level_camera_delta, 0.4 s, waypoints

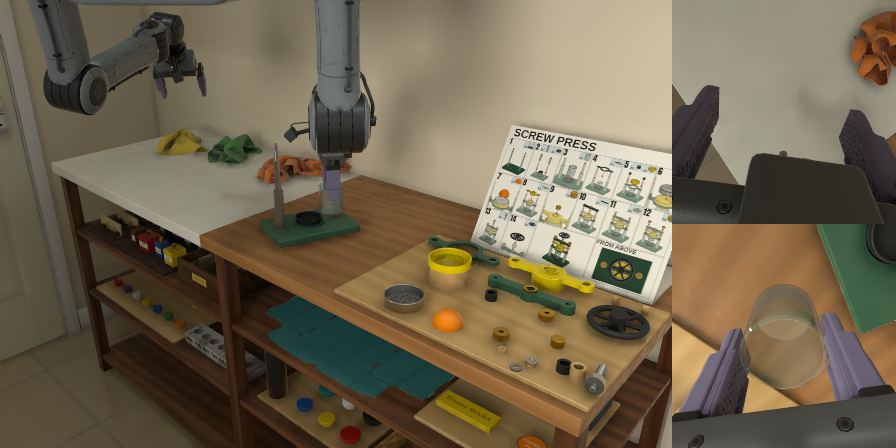R -19 494 1321, 0 100 -1, -14 1 99, 55. L -414 328 1654, -2 83 56, 100 -2 7, 94. Base. Camera 648, -1 40 92, 100 2 0

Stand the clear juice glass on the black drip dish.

R452502590500529500495 L500500500 B500500500
